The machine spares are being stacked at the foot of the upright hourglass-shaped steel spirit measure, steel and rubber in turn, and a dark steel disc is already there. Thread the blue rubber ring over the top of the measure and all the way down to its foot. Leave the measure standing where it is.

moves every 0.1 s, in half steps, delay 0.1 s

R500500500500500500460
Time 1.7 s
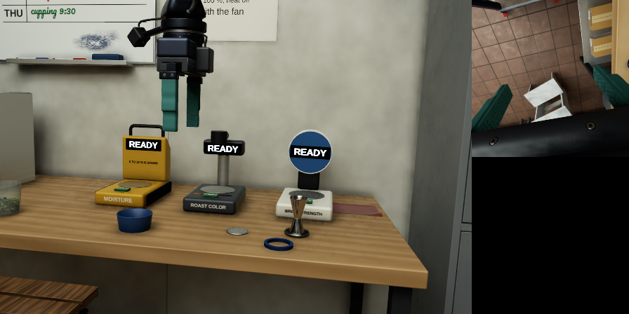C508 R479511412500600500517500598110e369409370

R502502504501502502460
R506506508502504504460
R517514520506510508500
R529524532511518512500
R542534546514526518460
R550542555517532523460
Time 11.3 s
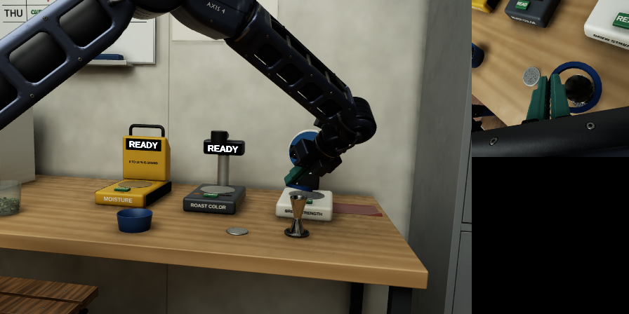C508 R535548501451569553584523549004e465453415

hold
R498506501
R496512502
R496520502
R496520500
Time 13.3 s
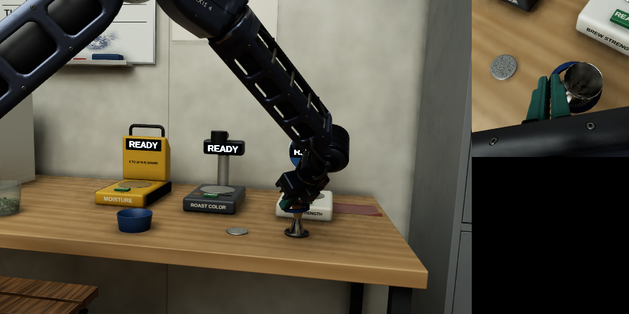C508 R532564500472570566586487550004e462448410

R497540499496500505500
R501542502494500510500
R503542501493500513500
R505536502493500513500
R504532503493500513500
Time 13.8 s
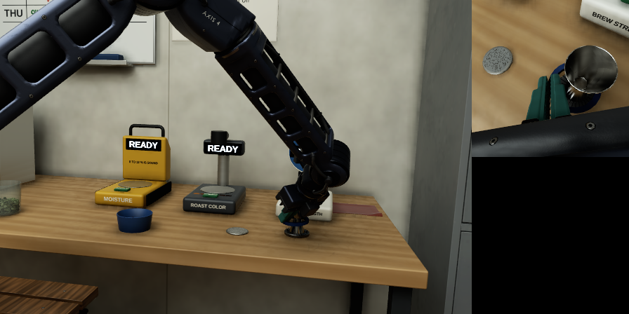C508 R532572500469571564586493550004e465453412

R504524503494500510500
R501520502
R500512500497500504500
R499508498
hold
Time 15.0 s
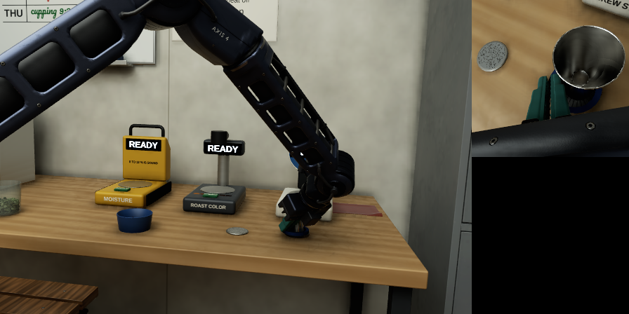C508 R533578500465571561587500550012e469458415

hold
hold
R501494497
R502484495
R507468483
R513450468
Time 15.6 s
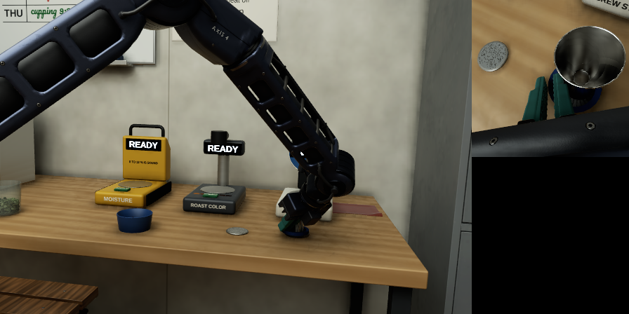C508 R533577500465571561587500550010e469457414

R519430451
R526416434
R528410424500500500540
R529408421500500500540
R526416430501500502540
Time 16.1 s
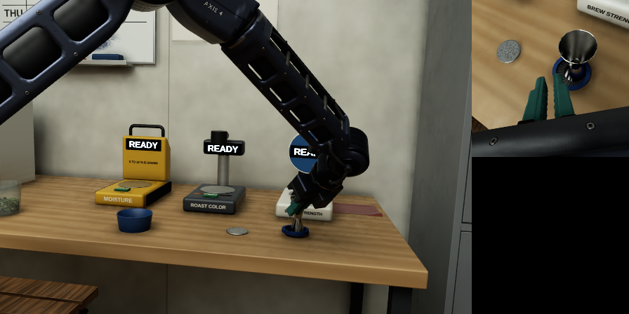C508 R537563489465571561587500550010e465450408

R521428441501500502540
R517446455500500500540
R511464469500500500540
R507480483500500500520
R504490491
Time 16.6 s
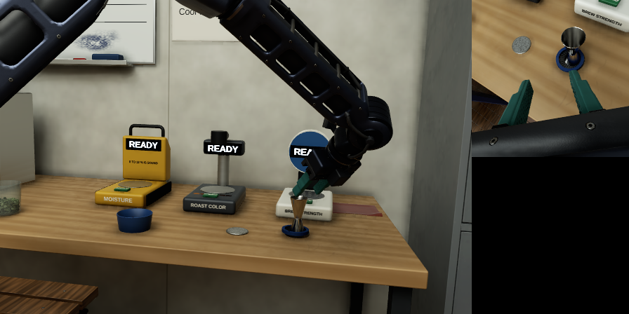C508 R542549477465571561587500550050e461445401

hold
hold
hold
hold
hold
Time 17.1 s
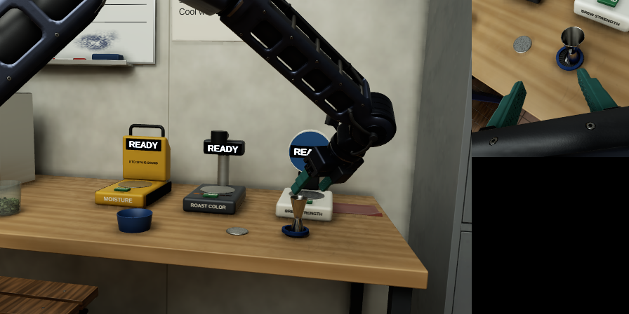C508 R542547476465571561587500550070e461444400

hold
hold
hold
hold
hold
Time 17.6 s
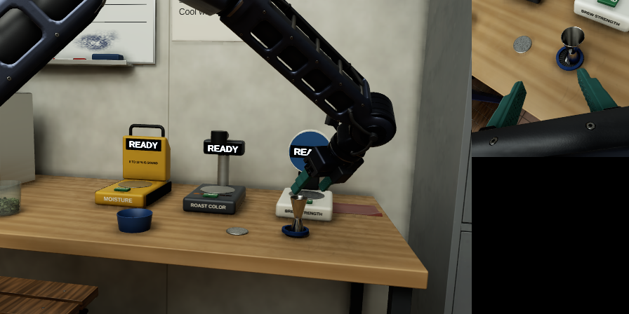C508 R542547476465571561587500550070e461444400

done
